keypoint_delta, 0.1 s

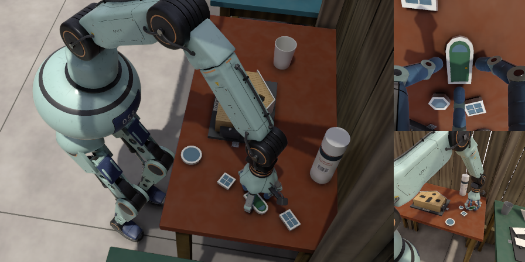R 161 1137 575, 0 100 0, -100 0 -8, 52, tips 0 -34 146, 29 17 146, -29 17 147. Base. Camera 1968, 0 82 57, 100 0 0

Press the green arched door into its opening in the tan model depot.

R500506500488500499512501501t500508500i493496500m508495500 B500500500
